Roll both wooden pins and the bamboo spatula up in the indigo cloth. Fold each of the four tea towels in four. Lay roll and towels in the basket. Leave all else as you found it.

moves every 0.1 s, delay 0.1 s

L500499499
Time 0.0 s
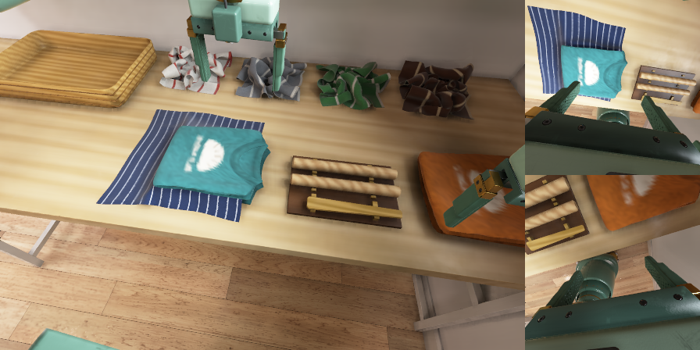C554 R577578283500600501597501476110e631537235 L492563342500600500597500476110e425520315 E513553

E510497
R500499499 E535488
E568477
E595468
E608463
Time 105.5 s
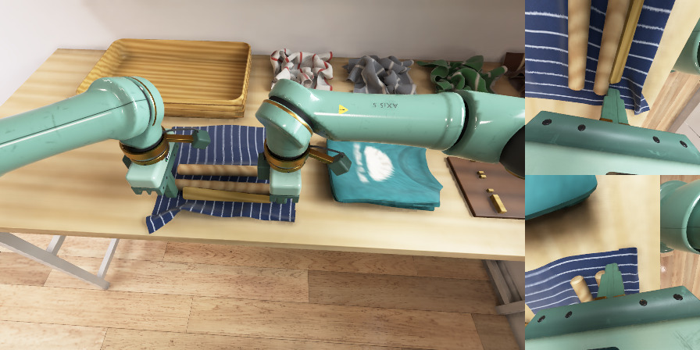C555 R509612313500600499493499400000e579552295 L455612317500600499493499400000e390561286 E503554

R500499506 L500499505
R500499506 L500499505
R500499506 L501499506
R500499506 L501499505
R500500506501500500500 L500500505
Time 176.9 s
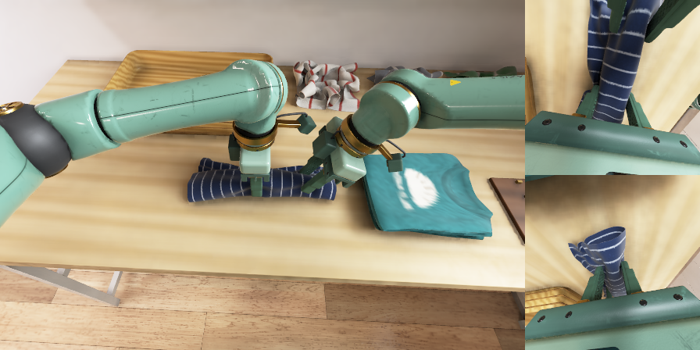C555 R521607320454589503496501400028e606535284 L498608321500600500497500400046e427559304 E503554

R500501500500500500495 L500498499500500500505
L500500499500500500505
R499501501500500500495
R496515504 L489506519503502496505
R493512505501500498495 L471514549501502495505
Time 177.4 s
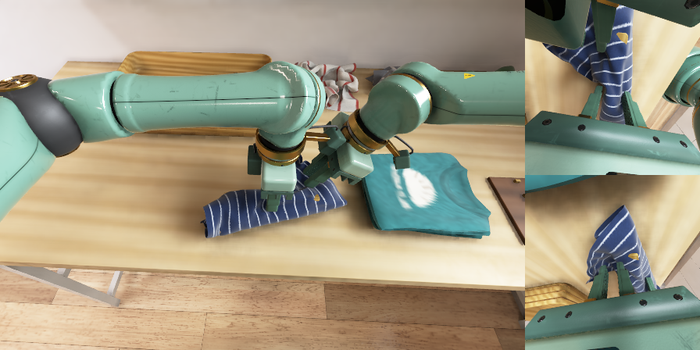C555 R521605320453588503496501400017e606534284 L502604313495600498495498400034e433552308 E503554

L481507526502500497505
L496500504501500499505
L503498498501500500505
L500501500500500500505
L499501500500500500505
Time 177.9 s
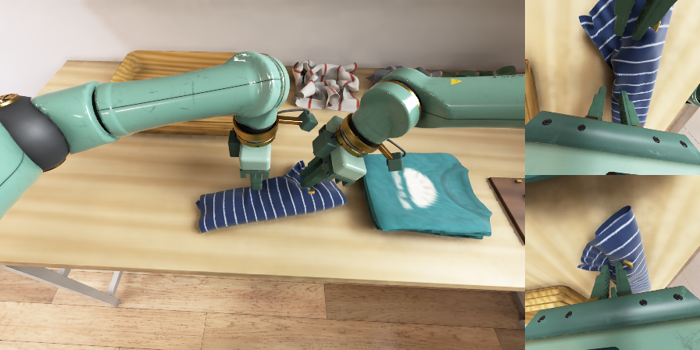C555 R521607320454589504496502400012e605535284 L498606320499600499494499400021e427557304 E503554

L500499499500500500505
R501498499 L501498499500500500514
R504489500 L499489500500500500510
R508478501500500499521 L497476500500500500526
R513478500500499494500 L494475497500497500500
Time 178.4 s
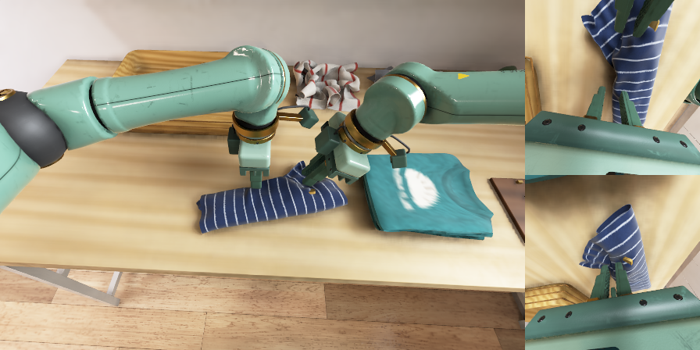C555 R522603320454589504496502400013e606533283 L498603320499600499494499400026e428555304 E503554

R516484498500496489527 L491483495500495500530
R516488497500494485500 L486489492501494500500e485494498
R517490497500494484521 L482491488501493500517
R518491495500495484500 L477493483500493500500
R519493494501495484520 L472494479500494500517
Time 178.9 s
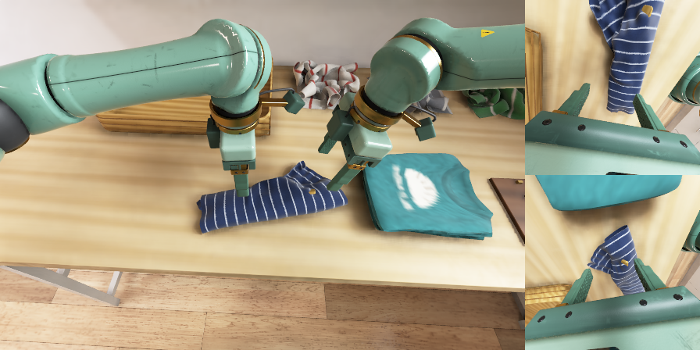C555 R531595319475597501505502400074e605522283 L491595316499600500505500400078e420549305 E503554

R519495494501494483500 L467495475500494500500
R519497493500494484500 L464497472500494500500
R514498495500496489500 L474499480500496500500
hold
R502500499
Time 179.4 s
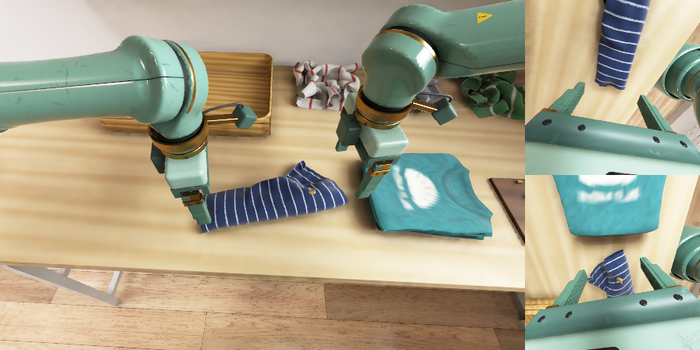C555 R540593317500600500514500401095e600513284 L475594305500600501514501401095e403545299 E503554

hold
hold
hold
R499500500 L500499499
hold
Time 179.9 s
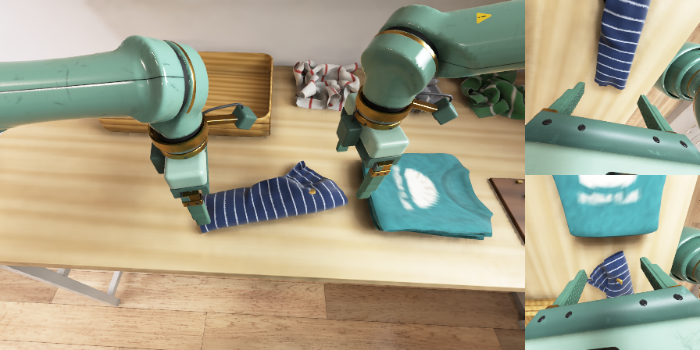C555 R540593316500600500514500401095e599513284 L475594305500600500514500401095e403545299 E503554

R499500499
hold
hold
L497508499501500493500
L493517499502500486503
L491519498503499483500
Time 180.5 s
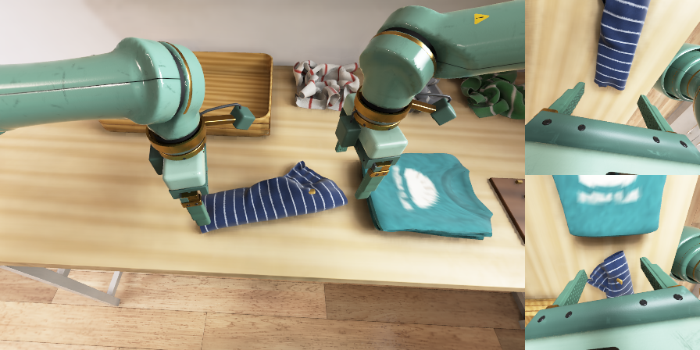C555 R539594316500600500514500401095e599513284 L475595305504600501514500401095e400548297 E503554

L492519498503499483504e467534463
L492518498503500483500
L492518499503500483500
L492517499503500483500
L492516498503500484500
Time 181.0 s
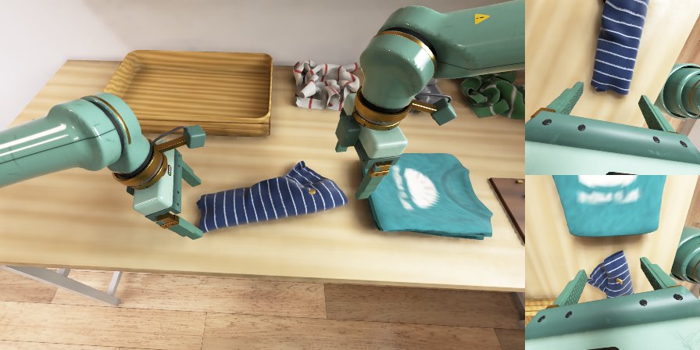C555 R539594316500600500514500401095e599513284 L471606305536593505515499401099e382564277 E503554

L495509499502500490500
hold
hold
L500500499
R499501499 L500500499500500501500
